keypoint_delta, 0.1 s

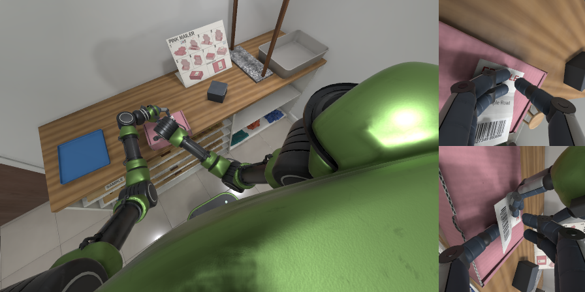R -272 676 444, -37 56 75, -25 -83 50, 29, tips 0 -23 145, 12 22 147, -12 23 147. L -303 700 519, 33 85 41, 54 -53 65, 6, tips 0 12 145, 12 -11 147, -12 -11 147. Base. Camera 1594, 0 90 43, 100 0 0

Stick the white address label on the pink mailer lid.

R499500501500497502502505497t500500501i500500500m500500500 L499510500510492508493508487t500500500i500483505m500485504 B500500500
